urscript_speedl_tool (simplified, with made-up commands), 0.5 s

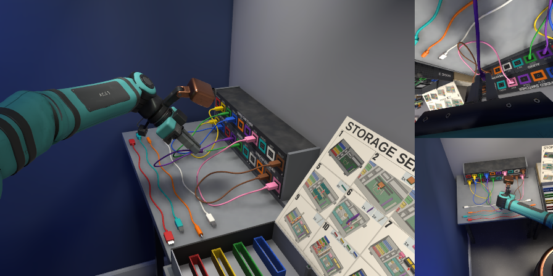R -22 501 852, 70 71 -4, 5 1 100, 10. Camera 641, 1 48 88, 100 -2 0

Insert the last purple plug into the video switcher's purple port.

speedl(in_tool([-0.096, 0.147, 0.064, -0.44, 0.00, -0.45]), a=5)
rq_move(254)
